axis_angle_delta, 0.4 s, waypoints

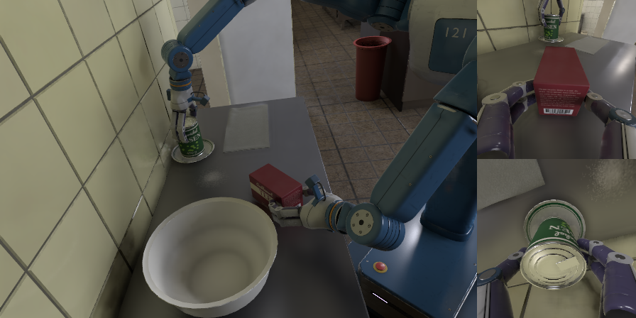R 577 -587 869, 7 -12 -99, 87 50 0, 71, tips 0 -49 145, 12 39 147, -12 39 147. L 588 -181 822, -11 -93 -36, -99 12 0, 62, tips 0 44 145, 12 -35 146, -12 -35 146. Camera 984 195 1335, -49 -66 -57, -73 67 -15

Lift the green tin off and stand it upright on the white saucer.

right position: -0.1 0.1 1.2; rotation: -0.93 0.35 -0.05 0.1; gripper: 11.5; thumb: 0.0 -1.9 0.0; index: 0.0 2.5 0.0; middle: 0.0 2.4 0.0
left position: 0.0 0.7 0.4; rotation: 0.64 0.76 0.14 0.8; gripper: 10.3; thumb: 0.0 1.7 0.0; index: 0.0 -2.4 0.0; middle: 0.0 -2.4 0.0
